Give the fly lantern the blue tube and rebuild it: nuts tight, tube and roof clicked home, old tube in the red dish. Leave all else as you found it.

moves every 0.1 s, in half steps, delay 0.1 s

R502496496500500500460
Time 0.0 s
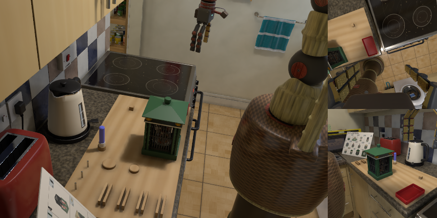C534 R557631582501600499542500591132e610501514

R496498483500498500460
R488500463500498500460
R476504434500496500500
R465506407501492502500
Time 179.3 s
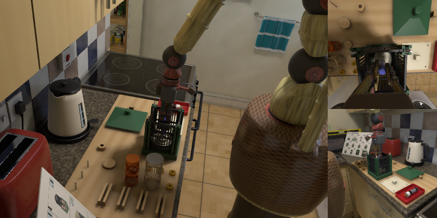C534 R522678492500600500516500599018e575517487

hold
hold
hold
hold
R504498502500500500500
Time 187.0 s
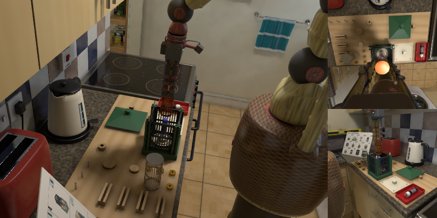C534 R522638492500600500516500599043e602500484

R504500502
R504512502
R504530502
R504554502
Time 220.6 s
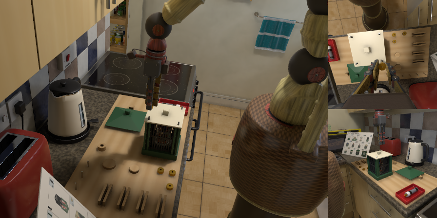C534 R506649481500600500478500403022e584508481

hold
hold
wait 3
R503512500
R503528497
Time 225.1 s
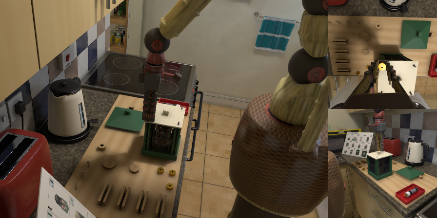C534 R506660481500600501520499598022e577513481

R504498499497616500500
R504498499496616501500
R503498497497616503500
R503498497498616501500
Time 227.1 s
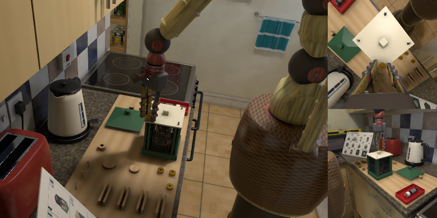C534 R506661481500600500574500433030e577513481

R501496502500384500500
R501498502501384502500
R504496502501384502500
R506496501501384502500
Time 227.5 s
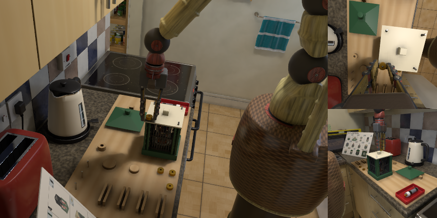C534 R506661481500600500599500510030e577513481

R504496502500384500500
R503498500502384499500
R501498502503384500500
R503496500501384502500
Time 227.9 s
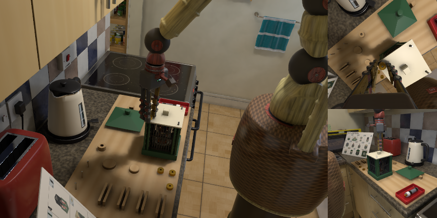C534 R506661481500600500559500581030e577513481

R504496502500384500500
R504496502500384500500
R503496500500384500500
R503496500501384502500
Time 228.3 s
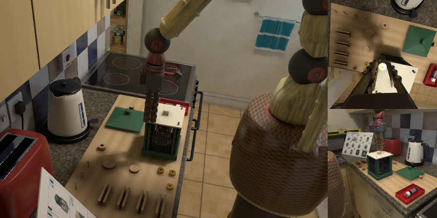C534 R506661481500600500480500598030e577513481

R503498500501384502500
R504498502501384502500
R503496503501384502500
R503496503503384500500
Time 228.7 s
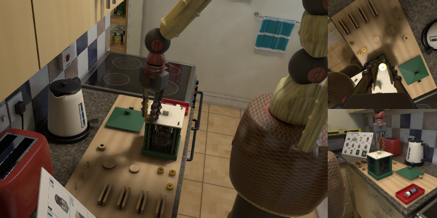C534 R506661481500600500414500551030e577513481

R503496500502384499500
R503496500500384500500
R503496500500384500500
R504498502501384502500
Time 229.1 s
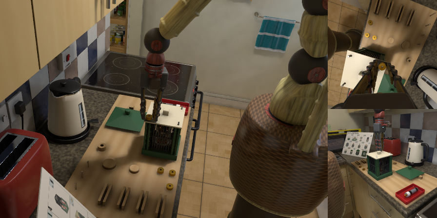C534 R506661481500600500405500470030e577513481

R503498500501384502500
R503496500500384500500
R503496500500392500482
R504496502500432500500
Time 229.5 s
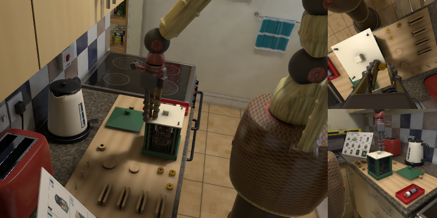C534 R506661481500600500458500409030e577513481

R504498502500474500500
hold
hold
hold
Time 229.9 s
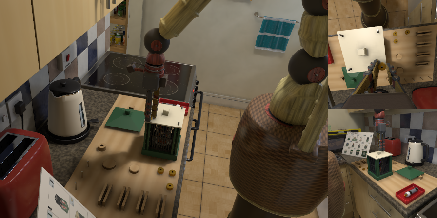C534 R506661481500600500477500403023e577513481

hold
hold
hold
hold
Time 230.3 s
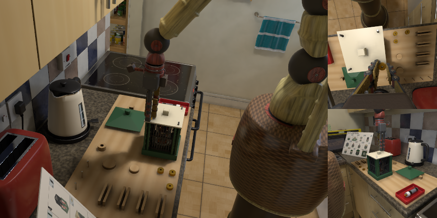C534 R506661481500600500477500403022e577513481

hold
hold
R503496500500546500500
R503496500500592500500
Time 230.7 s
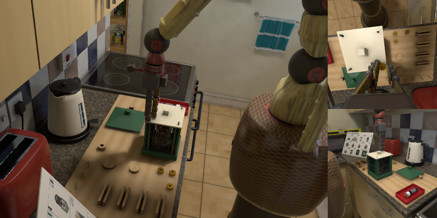C534 R506661481500600500475500403022e577513481

R503496500500614500500
R503496500498614501500
R503496500498614501500
R503496500498616501500
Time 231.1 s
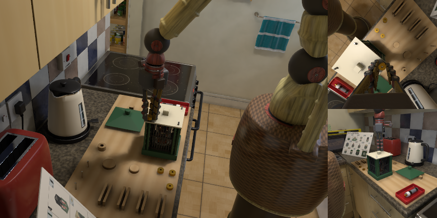C534 R506661481500600500413500451022e577513481

R503496500498616501500
R504496499498616501500
R504496499498616501500
R504496499498616501500
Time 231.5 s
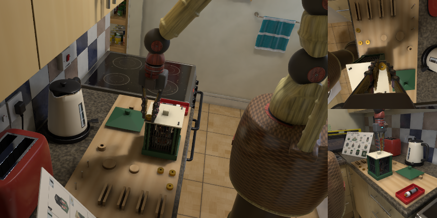C534 R506661481500600501405500532022e577513481

R504496499498614501500
R504496499498614501500
R504496499498616501500
R503496500498616501500
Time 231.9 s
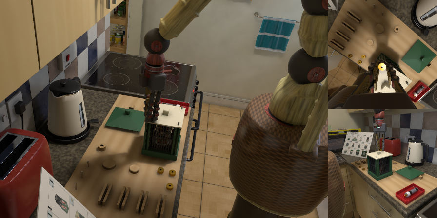C534 R506661481501600501459500591022e577513481

R503496500498616501500
R503496500498616501500
R503496500498616501500
R503496500498616501500
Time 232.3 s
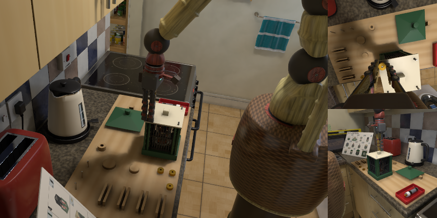C534 R506661481501600501540499591022e577513481

R503496500497616503500
R503496500497616503500
R503496500498614501500
R503496500498614501500
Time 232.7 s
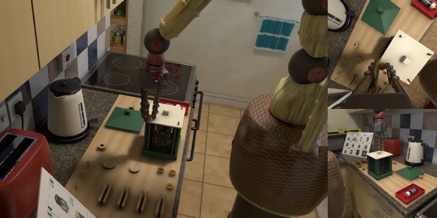C534 R506661481501600500595499532022e577513481

R503496500498616501500
R503496500498616501500
R503496500498616501500
R503496500498616501500
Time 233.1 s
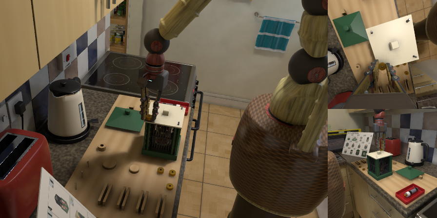C534 R506661481501600500587500452022e577513481

R503496500498616501500
R503496500498608501510
R503496500498572501508
R503496500500532500500
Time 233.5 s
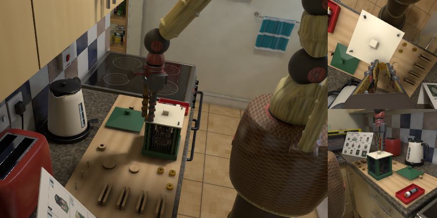C534 R506661481500600500528500404022e577513481

hold
R504496502500494500500
R504496502498454501500
R504496502498410501500
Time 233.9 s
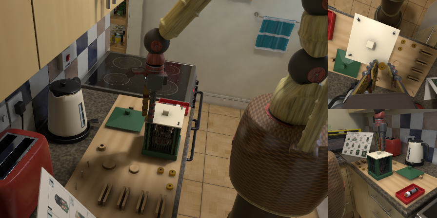C534 R506661481500600500525500403030e577513481

R504496502501388502500
R504496502501384502500
R503498500501384502500
R503498500500384500500
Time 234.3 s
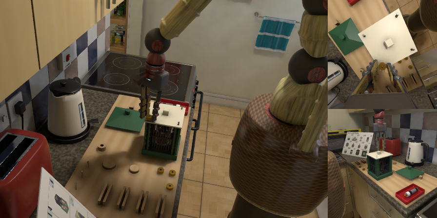C534 R506661481500600500587500450030e577513481

R503496500502384499500
R501496502501384502500
R504496502501384502500
R504496502500384500500
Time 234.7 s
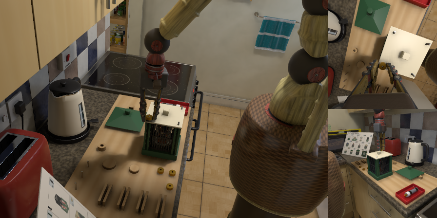C534 R506661481500600500595500531030e577513481

R503496500502384499500
R501498502500384500500
R504498502501384502500
R504496502501384502500
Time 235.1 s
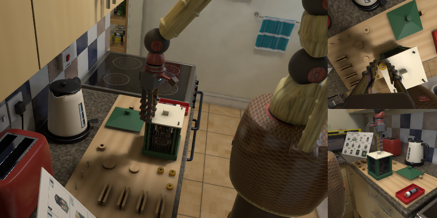C534 R506661481500600500541500591030e577513481

R504496502501384502500
R503496500500384500500
R503496500502384499500
R501496502503384500500
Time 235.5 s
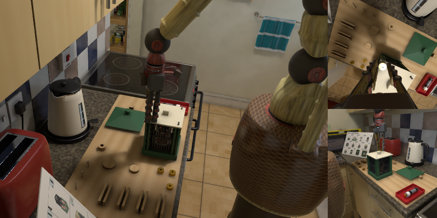C534 R506661481500600500460500592030e577513481

R503498500501384502500
R506498501500386500500
R504496502500386500500
R501496502501384502500
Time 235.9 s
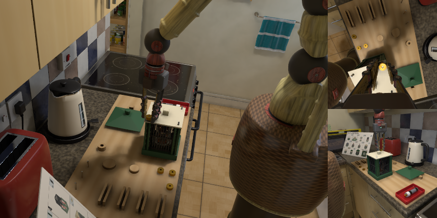C534 R506661481500600500405500532030e577513481

R503496500501384502500
R504496502500384500500
R504496502500384500500
R503498500501384502500
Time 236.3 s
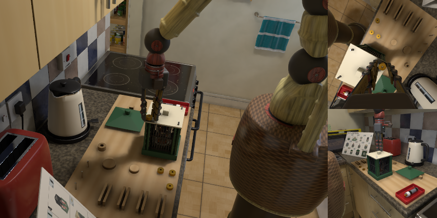C534 R506661481500600500413500451030e577513481

R503498500501384502500
R503496500500392500482
R504496502500430500500
R504496502
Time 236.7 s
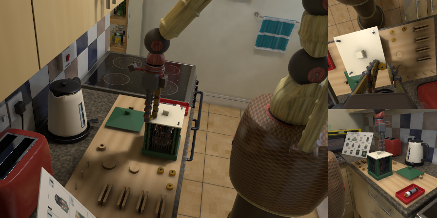C534 R506661481500600500472500404030e577513481

hold
R503496500500500500500
hold
hold
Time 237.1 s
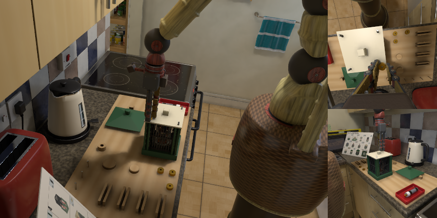C534 R506661481500600500477500403022e577513481

hold
hold
hold
R503496500500546500500
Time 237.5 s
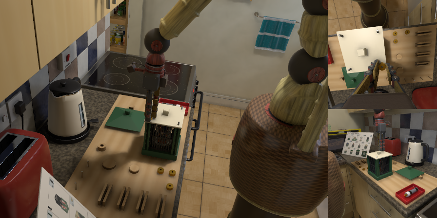C534 R506661481500600500477500403022e577513481

R503496500500592500500
R503496500500614500500
R504496502500614500500
R504496502500616500500
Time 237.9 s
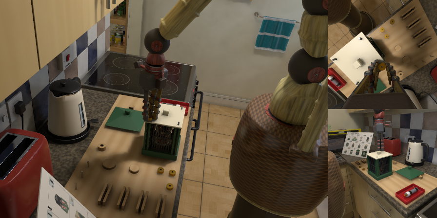C534 R506661481500600500424500434022e577513481

R504496502498616501500
R504496502498616501500
R504496502497614500500
R506496501497616500500
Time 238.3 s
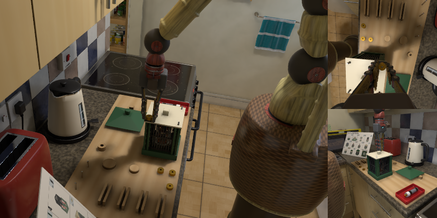C534 R506661481500600500401500512022e577513481

R506496501498616501500
R504496499500616500500
R504496499499616498500
R504496499497616500500
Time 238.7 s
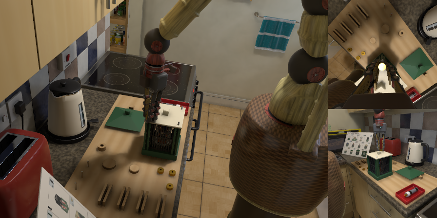C534 R506661481500600500442500581022e577513481

R504496499498614501500
R504496499497614500500
R504496499497616500500
R504496499497616500500
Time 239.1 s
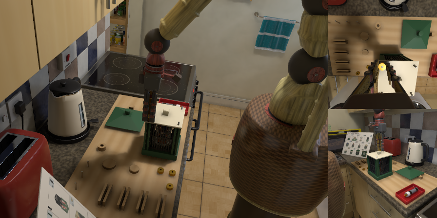C534 R506661481500600501521499598022e577513481

R504496499497616500500
R503496497497616500500
R503496497497616503500
R502496499497614503500
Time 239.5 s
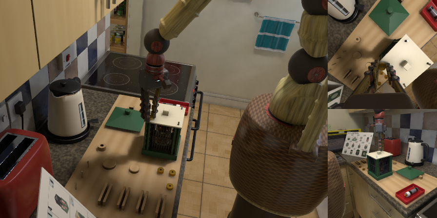C534 R506661481501600501586499550022e577513481

R502496499498614501500
R502496499498616501500
R502496499498616501500
R502496499498616501500
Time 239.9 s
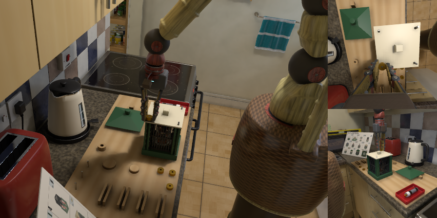C534 R507661481501600501595500470022e577513481

R502496499498616501500
R503496500498616501500
R501496502498608501510
R501496502498572501508
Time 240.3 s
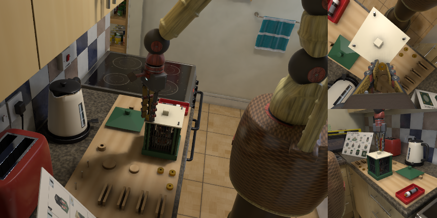C534 R506661481501600500543500409022e577513481

R501496502498530501500
R501496502498508501500
R504496502498494501500
R504496502501458502500
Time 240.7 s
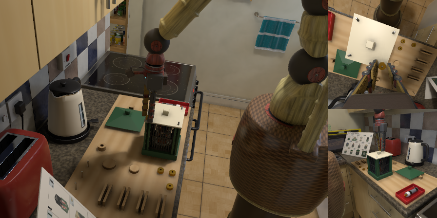C534 R506661481500600500521500402030e577513481

R506496501501418502500
R504498499500398500500
R503498500500394500500
R501496502500392500500
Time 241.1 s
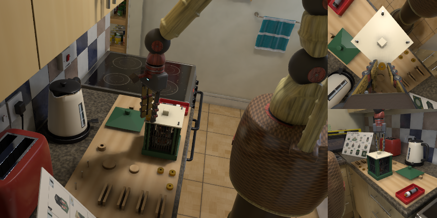C534 R506661481500600500571500429030e577513481

R503496503501392502500
R504496502501394502500
R506496501500394500500
R503496500500394500500
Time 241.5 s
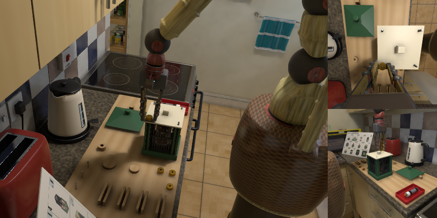C534 R506661481500600500600500498030e577513481

R501498502501392502500
R501498502501392502500
R503496500502394499500
R504496502502394499500
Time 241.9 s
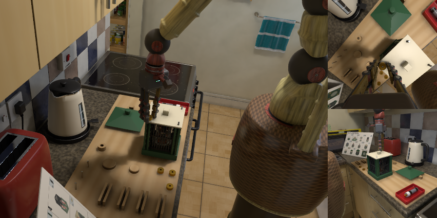C534 R506661481500600500573500569030e577513481

R504496502500394500500
R504496502500394500500
R503496500501392502500
R503498500501392502500
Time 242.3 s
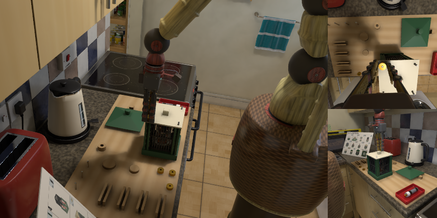C534 R506661481500600500505500600030e577513481

R503498500500400500482
R503496500500434500500
R504496502500472500500
R504496502500492500500
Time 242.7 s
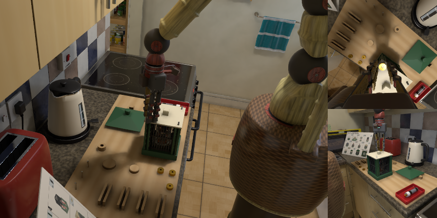C534 R506661481500600500449500586027e577513481

R504496502500504500500
R503496500500542500500
R503496500500582500500
R503496500498604501500
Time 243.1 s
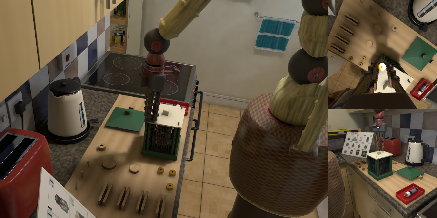C534 R506661481500600500465500594022e577513481

R503496500498608501500
R504496499498608501500
R504496499498608501500
R504496499497608500500
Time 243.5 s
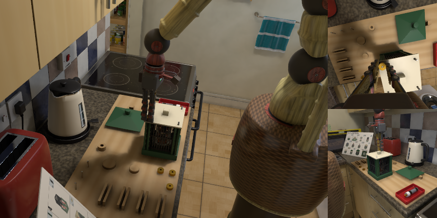C534 R506661481500600501540499591022e577513481

R504496499497608500500
R504496499498608501500
R504496499498608501500
R504496499498608501500
